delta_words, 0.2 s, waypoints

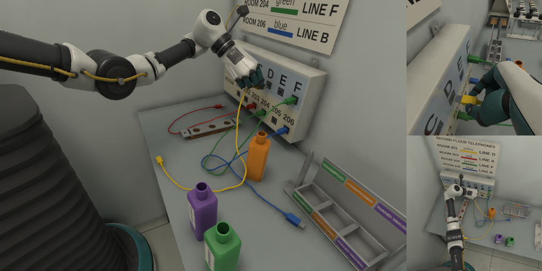R 165 248 587, 55 81 21, 33 1 -94, 3, tips 13 34 124, 16 58 125, 7 45 63, -10 43 56, -22 42 51. Base. Camera 442, -1 60 80, 100 2 0

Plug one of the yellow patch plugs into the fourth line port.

R right 1 away 1 cw 1 close 3t506528488i506471485m500499501r500500500l500500500 B500500500
